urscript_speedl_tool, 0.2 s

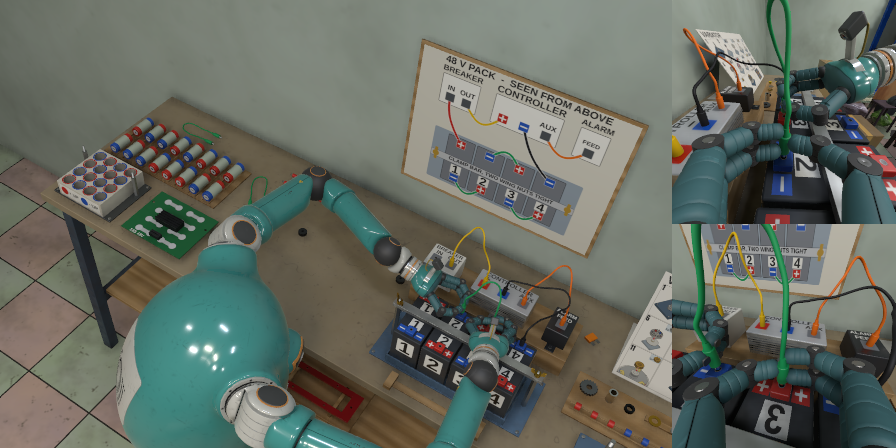R 461 1439 1049, 33 32 89, 94 -9 -32, 3, tips 0 -12 128, 12 7 130, -12 9 130. L 392 1440 1082, 81 26 -52, -54 -1 -84, 4, tips 0 12 130, 12 -8 131, -12 -10 132. Base. Camera 1603, 4 73 68, 100 -5 0

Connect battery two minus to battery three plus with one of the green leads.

speedl(in_tool([-0.039, -0.005, 0.011, 0.00, 0.00, 0.00]), a=5) # right
rq_move(255) # right
set_thumb([0.000, 0.000, 0.000]) # right
set_index([0.000, 0.000, 0.000]) # right
set_middle([0.000, 0.000, 0.000]) # right
speedl(in_tool([-0.040, 0.001, 0.011, 0.00, 0.00, 0.00]), a=5) # left
rq_move(255) # left
set_thumb([0.000, 0.000, 0.000]) # left
set_index([0.000, 0.000, 0.000]) # left
set_middle([0.000, 0.000, 0.000]) # left
set_base([0.000, 0.000, 0.00])
